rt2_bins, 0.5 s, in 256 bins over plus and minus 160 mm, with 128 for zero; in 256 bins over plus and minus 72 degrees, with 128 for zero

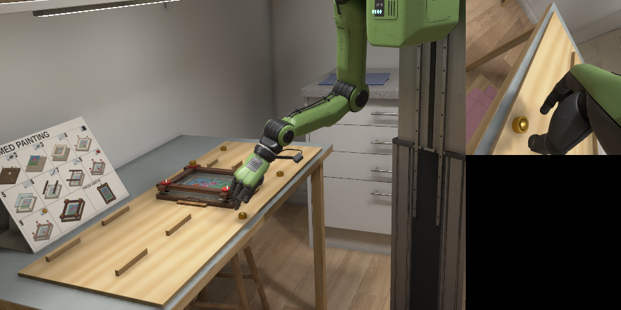R 419 -252 58, 17 -40 -90, 92 38 0, 20, tips 15 23 124, 15 72 126, 6 43 75, -10 40 66. Base. Camera 1208 932 648, -52 -80 -30, -82 56 -7

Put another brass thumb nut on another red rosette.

0 129 129 106 128 128 129 202 128 128 128 128 128 128 128 128 128 128 128 128 128 128 128
